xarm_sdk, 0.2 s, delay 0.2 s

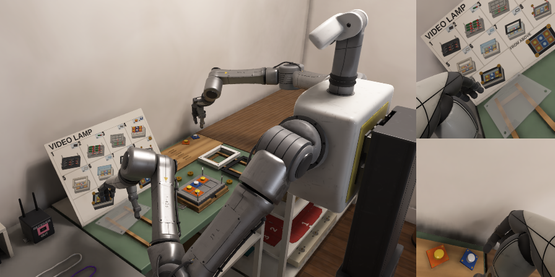R 801 -314 100, -1 0 -100, 92 -38 -1, 21, tips 14 24 134, 16 77 135, 7 47 80, -11 44 71. L 542 349 123, 0 0 -100, -100 0 0, 104, tips 8 20 127, 25 -123 129, 7 -122 130, -12 -123 125. Base. Camera -246 914 830, 56 -70 -45, -78 -63 1
right.set_servo_cartesian([800.8, -314.0, 99.7, -179.5, -0.1, 67.4])
right.set_gripper_position(175)
right.move_thumb(14.3, 24.5, 134.2)
right.move_index(16.4, 77.4, 135.1)
right.move_middle(6.5, 46.8, 79.6)
right.move_ring(-10.7, 43.7, 71.4)
left.set_servo_cartesian([541.5, 348.6, 122.7, 180.0, 0.0, -90.3])
left.set_gripper_position(850)
left.move_thumb(7.7, 20.2, 126.8)
left.move_index(25.3, -122.9, 128.6)
left.move_middle(6.8, -122.4, 129.8)
left.move_ring(-11.6, -123.5, 125.2)
base.move(0.0, 0.0, 0.0)

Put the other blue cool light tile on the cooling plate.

right.set_servo_cartesian([814.5, -327.8, 55.1, -179.9, -0.1, 66.4])
right.set_gripper_position(177)
right.move_thumb(14.1, 24.6, 134.2)
right.move_index(16.1, 77.0, 135.0)
right.move_middle(6.4, 47.2, 79.4)
right.move_ring(-10.7, 43.7, 71.5)
left.set_servo_cartesian([541.6, 348.9, 122.4, 179.9, 0.0, -90.3])
left.move_thumb(7.2, 20.3, 126.7)
left.move_index(25.3, -123.9, 128.8)
left.move_middle(6.8, -122.0, 129.9)
left.move_ring(-11.5, -124.3, 124.8)
base.move(0.2, 0.0, 0.0)
